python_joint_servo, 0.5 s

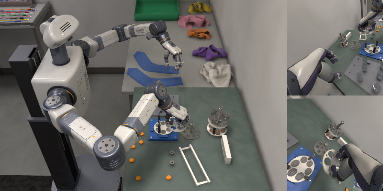R joints 92 46 -84 110 64 -83 59, 568 -167 113, -6 -6 -100, 100 7 -6, 17, tips 17 24 107, 17 68 108, 7 43 68, -10 41 60, -21 40 55. L joints 73 58 -53 106 91 -65 14, 560 187 181, 0 -31 -95, -82 55 -17, 38, tips 14 -20 124, 24 -73 125, 6 -73 125, -10 -40 66, -22 -39 59. Torso joints 623. Camera 495 -1081 1069, -6 76 -65, 100 4 -4
right.servo_j([1.609, 0.799, -1.459, 1.917, 1.113, -1.442, 1.036])
right.gripper.move(0.017)
right.move_thumb(0.017, 0.024, 0.107)
right.move_index(0.017, 0.068, 0.108)
right.move_middle(0.007, 0.043, 0.068)
right.move_ring(-0.010, 0.041, 0.060)
right.move_little(-0.021, 0.040, 0.055)
left.servo_j([1.272, 1.013, -0.929, 1.845, 1.593, -1.131, 0.248])
left.gripper.move(0.038)
left.move_thumb(0.014, -0.020, 0.124)
left.move_index(0.024, -0.073, 0.125)
left.move_middle(0.006, -0.073, 0.125)
left.move_ring(-0.010, -0.040, 0.066)
left.move_little(-0.022, -0.039, 0.059)
torso.move(0.623)

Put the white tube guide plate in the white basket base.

right.servo_j([1.609, 0.807, -1.418, 2.064, 1.207, -1.297, 0.858])
right.gripper.move(0.014)
right.move_thumb(0.017, 0.026, 0.105)
right.move_index(0.017, 0.065, 0.107)
right.move_middle(0.007, 0.043, 0.069)
right.move_little(-0.020, 0.040, 0.055)
left.servo_j([1.271, 1.011, -0.927, 1.843, 1.592, -1.132, 0.247])
left.move_thumb(0.015, -0.020, 0.124)
left.move_ring(-0.010, -0.040, 0.065)
left.move_little(-0.021, -0.039, 0.059)
